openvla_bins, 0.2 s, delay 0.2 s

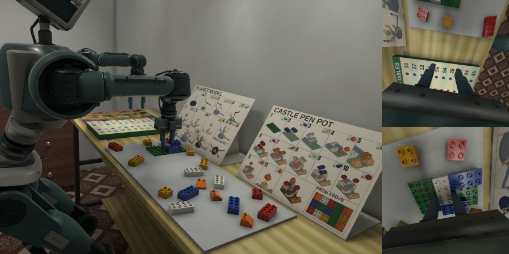R -104 77 1246, -7 96 26, 84 -8 53, 30. L -257 -99 1356, -8 96 26, -88 6 -47, 48. Base. Camera 441, 8 -96 -26

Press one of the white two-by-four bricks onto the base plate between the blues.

129 117 125 131 128 129 0 128 128 128 128 128 128 112 128 128 128
